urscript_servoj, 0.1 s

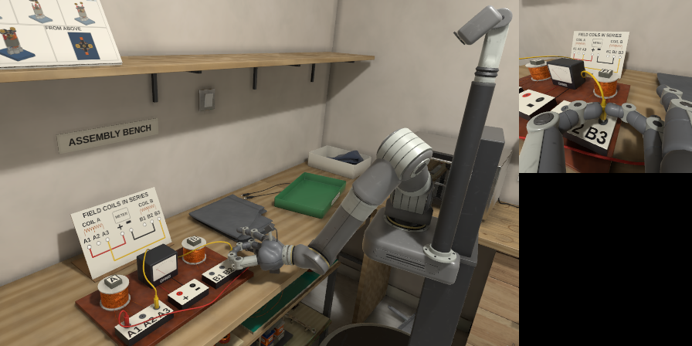R joints -92 51 -33 130 73 -66 121, 513 381 75, 96 19 -19, 19 -98 -3, 3, tips 0 -17 157, 30 95 176, 0 9 162, -30 95 176. Torso joints 657. Base. Camera -45 1245 743, 45 -82 -36, -87 -50 5
servoj([-1.6104, 0.8925, -0.5755, 2.2700, 1.2807, -1.1481, 2.1048])
rq_move(249)
set_thumb([0.000, -0.017, 0.157])
set_index([0.030, 0.095, 0.176])
set_middle([0.000, 0.009, 0.162])
set_ring([-0.030, 0.095, 0.176])
set_torso([0.657])
set_base([0.000, 0.000, 0.0000])

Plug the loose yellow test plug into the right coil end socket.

servoj([-1.6084, 0.9032, -0.5715, 2.2661, 1.2822, -1.1492, 2.1105])
rq_move(255)
set_thumb([0.000, -0.003, 0.147])
set_index([0.030, 0.094, 0.176])
set_middle([0.000, -0.016, 0.144])
set_ring([-0.030, 0.094, 0.176])
